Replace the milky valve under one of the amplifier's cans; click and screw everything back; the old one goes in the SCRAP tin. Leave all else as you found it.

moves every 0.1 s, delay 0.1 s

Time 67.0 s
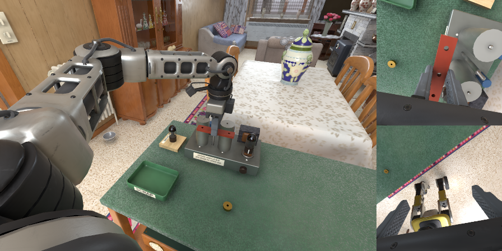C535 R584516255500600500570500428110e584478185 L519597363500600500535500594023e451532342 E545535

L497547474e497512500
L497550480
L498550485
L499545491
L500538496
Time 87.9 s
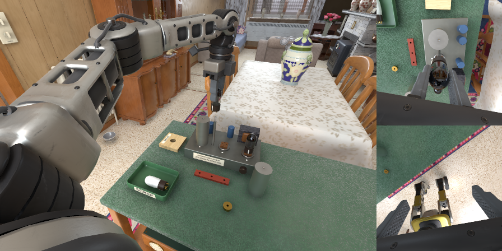C535 R584516255500600500570500428110e584479185 L525571382500600500551500586030e466522341 E545535

L523537491500477500500
L513545495500479499500e507513501
L505547498500482499500e504515502
L501543500500485500500
L500534500500490500500
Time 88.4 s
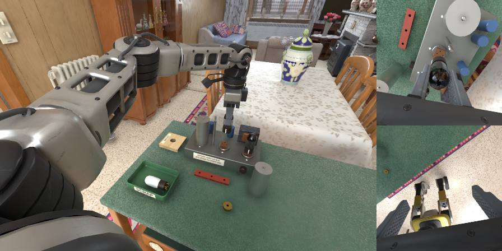C535 R584516255500600500570500428110e584478185 L532594379500600500515500599030e472530341 E545535

L500523500
L500511500501499500500
hold
hold
hold
L499503500
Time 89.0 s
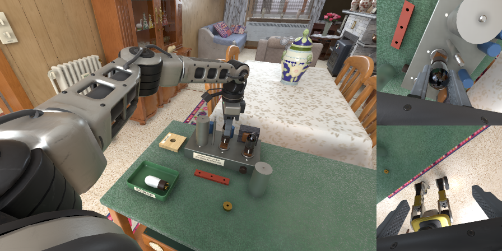C535 R584516255500600500570500428110e584478185 L532600379500600500511500599030e472533341 E545535

L499506501499499500500
L500507501
L501506500500500500500
L500507499
L500507500
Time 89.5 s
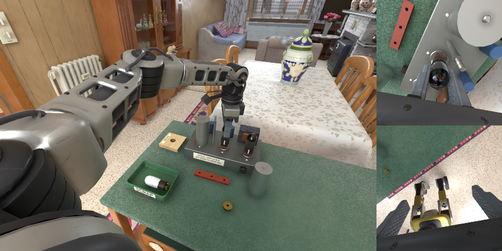C535 R584516255500600500570500428110e585478185 L532603379500600500510500599030e473534341 E545535

L500506500
L500506500
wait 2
L500509500
L500512500
L500514500
L500515500
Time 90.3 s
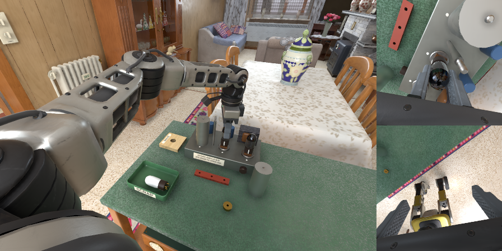C535 R584516255500600500570500428110e585479186 L532604380500600500510500599030e473535342 E545535

hold
hold
L500506500
L500502500
L500499500
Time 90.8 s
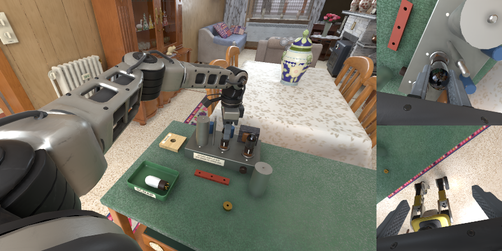C535 R584516255500600500570500428110e585479185 L532605379500600500510500599030e473535342 E545535

L500497500
hold
hold
L500499500
hold
hold
hold
L500500500
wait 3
L500500500500500500540
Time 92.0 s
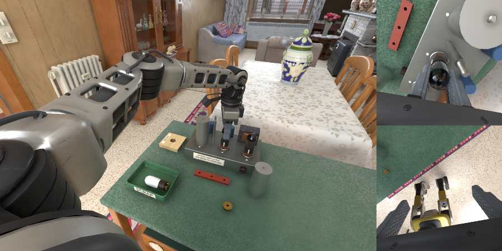C535 R584516255500600500570500428110e584478185 L532605379500600500510500599030e473535341 E545535

L500500500500500500540
L500500500500500500530
hold
hold
L500492499500501500500
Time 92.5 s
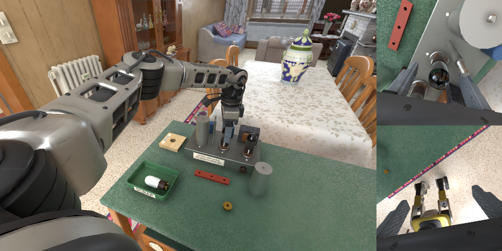C535 R584516255500600500570500428110e584478185 L532605379500600500510500599072e473535341 E545535

L501479499500502500500
L505472492500503500500
L511472479500505500500
L517479468500506500500
L521489461500507500500
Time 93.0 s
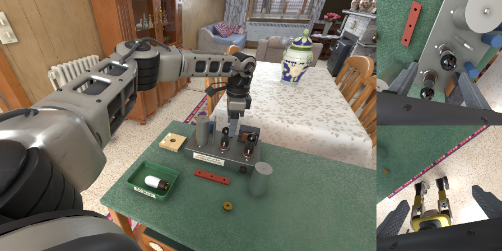C535 R584516255500600500570500428110e585478185 L537592371500600500518500598072e471529341 E545535

L523499457500508500500
L524505456500509500500
L523508456499508500500
L522511458499507500500
L519511465500505500500e518499495
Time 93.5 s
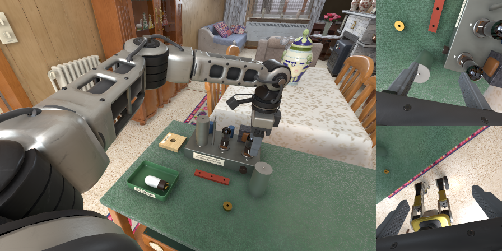C535 R584516255500600500570500428110e584478185 L549595347500600500533500595072e478528340 E545535

L514508473500503500500
L508504484499502500500
L503502494
hold
hold
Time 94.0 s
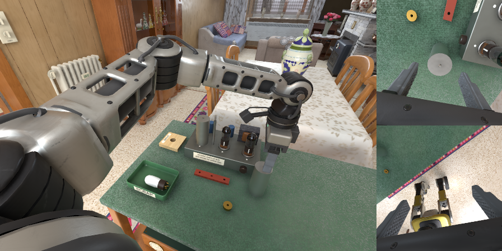C535 R584515255500600500570500428110e584478185 L553596339500600500536501593072e483528338 E545535

L500502501
L500511501
L500521501
L500527500
L500528500
L500523500501500500500
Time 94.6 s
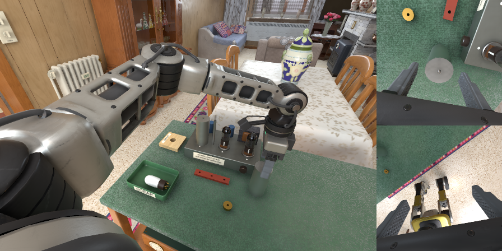C535 R584515255500600500570500428110e584478185 L553606339500600499536501593072e484533338 E545535

L500516500
L500508500
hold
hold
L499500500500500500466
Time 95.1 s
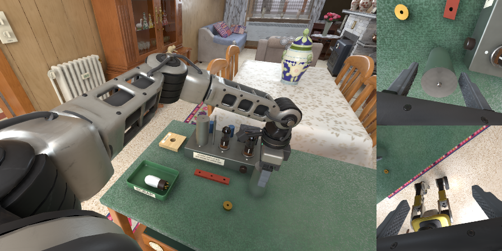C535 R584515255500600500570500428110e584478185 L554612339500600500536500593072e485535338 E545535

hold
L500500501
hold
L500498500
L499488502
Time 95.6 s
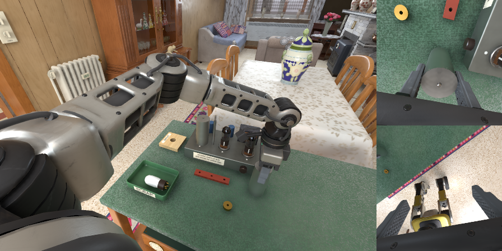C535 R584515255500600500570500428110e584478185 L553612339500600500536500593050e485535338 E545535

L497477506
L493467513
L489462521
L485461527
L484463530
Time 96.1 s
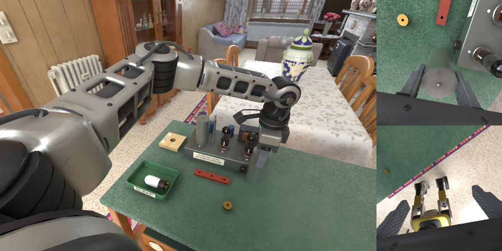C535 R584515255500600500570500428110e584478185 L550596346500600500536500593050e478528340 E545535

L483465532
L482467534
L481468535
L481470535500500500500e493487499
L481475536
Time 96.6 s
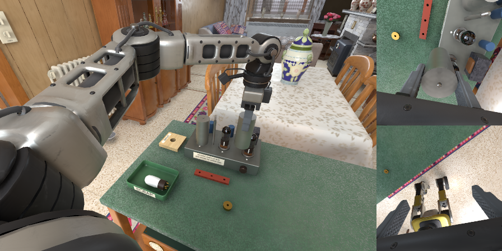C535 R584515255500600500570500428110e584478185 L540577365500600500536500593050e471521340 E545535

L482482534
L487495526
L492505516
L496506507
hold
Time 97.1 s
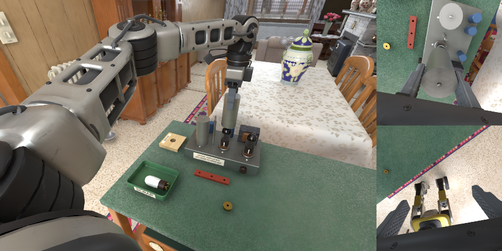C535 R584516255500600500570500428110e584478185 L532573379500600500536500593050e471522340 E545535

L500501500
hold
L500502500
L500511500
L501522500
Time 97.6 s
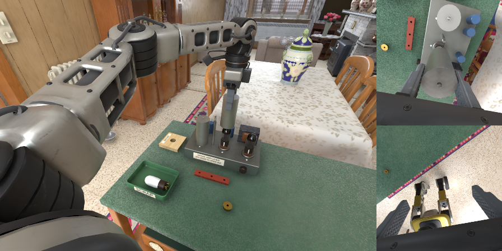C535 R584516255500600500570500428110e584478185 L532574379500600500536500593050e471523340 E545535

L501534500
L500542500
L500540500
L500533500
L500523500
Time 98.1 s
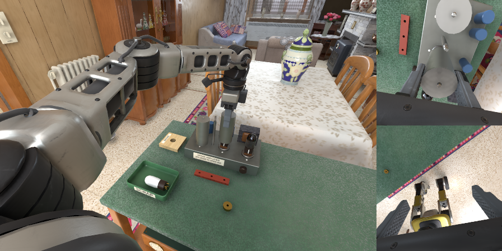C535 R584516255500600500570500428110e584478185 L532594379500600500536500593050e472531341 E545535

L500516500
L500511500
L500510500
L500511500
L500513500
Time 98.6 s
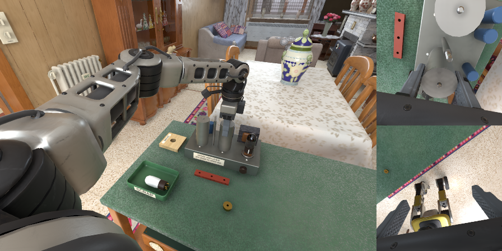C535 R584516255500600500570500428110e585479186 L533600379500600500536500593050e472534342 E545535

hold
hold
L500507501
L499503501
L500500501
L500498501
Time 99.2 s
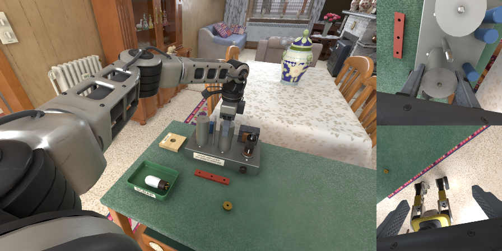C535 R584516255500600500570500428110e585479185 L532600379500600500536500593050e472533342 E545535

hold
hold
L500498501500500500518
hold
hold
hold
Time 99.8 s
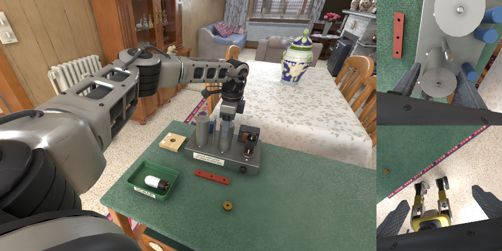C535 R584516255500600500570500428110e584478185 L532599379500600500536500593068e472533341 E545535

L500493499
L500480499
L497470495
L494467489
L488477478e477485501
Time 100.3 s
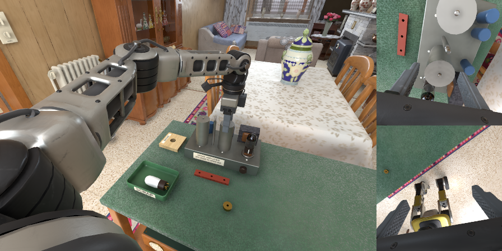C535 R584516255500600500570500428110e584478185 L531590378500600500536500593068e468528342 E545535

L482494466e466489500
L479512460e464500500
L479526460
L482536465
L486543472
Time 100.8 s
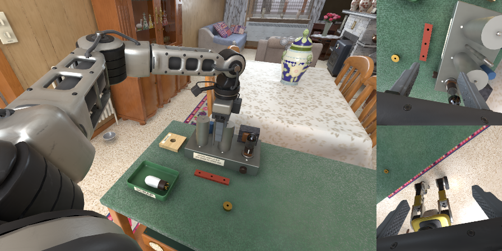C535 R584516255500600500570500428110e585479185 L522594359501600501536499593068e451529342 E545535

L491548482
L496551493
L499546499
L500536500e509511501
L500522499
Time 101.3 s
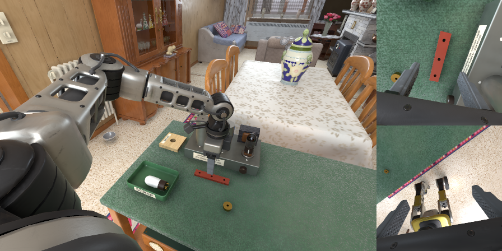C535 R584516255500600500570500428110e584478185 L518619352500600500536500593068e452538342 E545535

L500509500
hold
hold
L500499500
hold
L500501500500500500476
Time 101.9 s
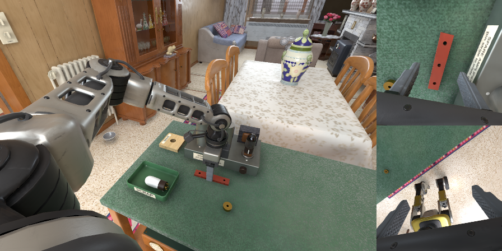C535 R584516255500600500570500428110e585479185 L518623352500600500536500593068e453539342 E545535

L500510500
L500519500
L500521500
L500517500
L499509500
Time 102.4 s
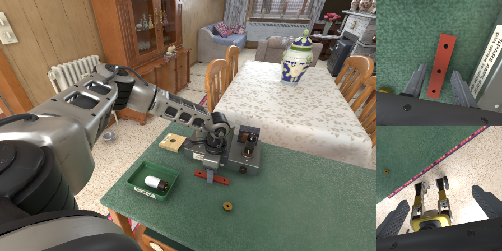C535 R584516255500600500570500428110e585479185 L518631352500600500536500593044e455542342 E545535

hold
L500500500
hold
L500500500500500500470
hold
hold
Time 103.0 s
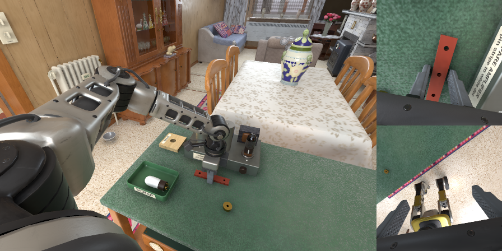C535 R584516255500600500570500428110e585479185 L518632352500600500536500593023e455543342 E545535

hold
L500498500
L500488500
L501476501
L501464503
L500456506
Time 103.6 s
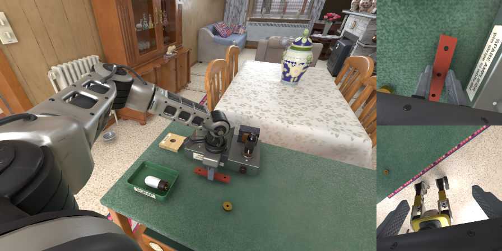C535 R584516255500600500570500428110e585479185 L518625353501600500536500593023e452539342 E545535

L501453510e494481499
L501453513e496482499
L502454519e500482499
L503456523e503484499
L504460528
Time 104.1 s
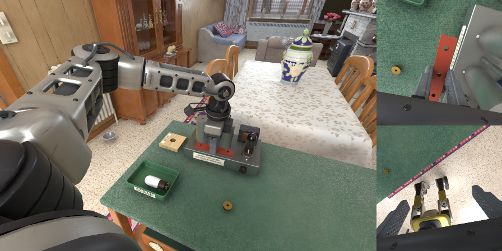C535 R584516255500600500570500428110e584478185 L519598360501600500536500593023e451529342 E545535

L504465533
L504471537
L504479538
L504491531
L503501521
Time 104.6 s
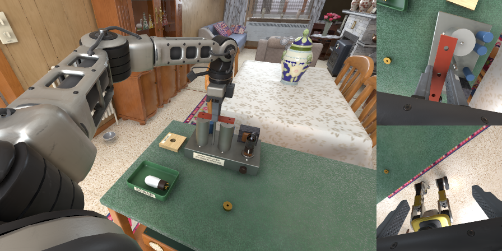C535 R584516255500600500570500428110e584478185 L521582379500600499536500593023e460525342 E545535

L501504511
hold
hold
hold
L500505500
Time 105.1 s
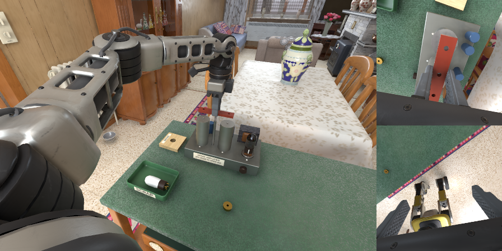C535 R584516255500600500570500428110e584478185 L522583383500600500536500593023e462526342 E545535

L500511500
L500513500
L500513499
L500512499
L500510500
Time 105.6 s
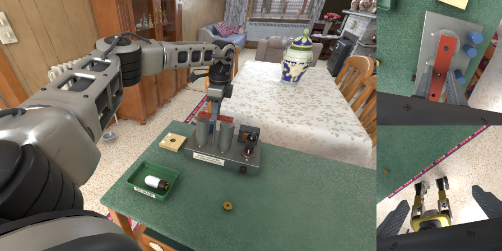C535 R584516255500600500570500428110e584478185 L522589383500600500536500593023e462529342 E545535

L500506500
hold
hold
L500501500500500500521
hold
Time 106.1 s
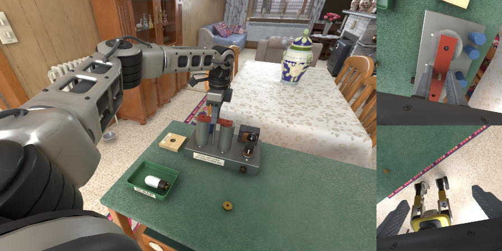C535 R584516255500600500570500428110e584478185 L522591383500600500536500593026e462529342 E545535

hold
hold
L500493499
L500481496
L501476487
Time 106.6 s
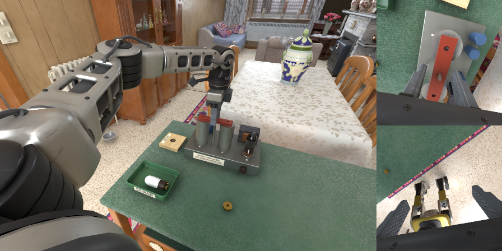C535 R584516255500600500570500428110e584478185 L522589382500600500536500593044e462528342 E545535

L502480473
L503492462
L505506454
L505517451e489499499
L504524452
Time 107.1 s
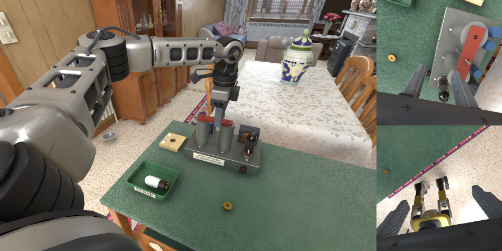C535 R584516255500600500570500428110e584479185 L523585364500600501536499593044e454525341 E545535

L504528454
L504532456
L504533458
L503535459
L503537462
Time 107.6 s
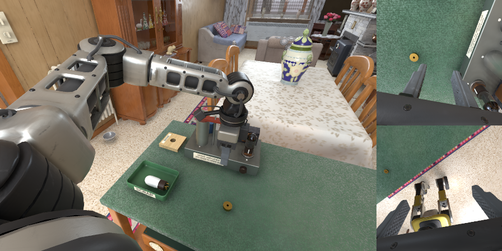C535 R584516255500600500570500428110e584478185 L525602339500600501536499593044e456530342 E545535

L503538465
L503536473
L502529483
L500519491
L500508497
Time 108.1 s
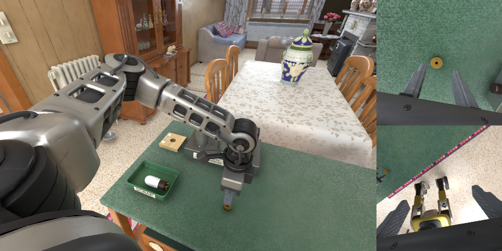C535 R584516255500600500570500428110e584478185 L527620324500600500536500593044e463538342 E545535

hold
L500500500
hold
L500506500e503498500
L500517500e508505499
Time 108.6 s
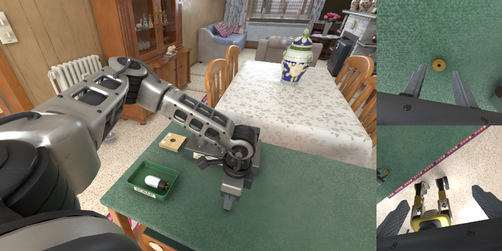C535 R584516255500600500570500428110e585478185 L527622324500600500536500593044e463538342 E545535

L500523500500500501500
L500522500
L500514501
hold
L500501500
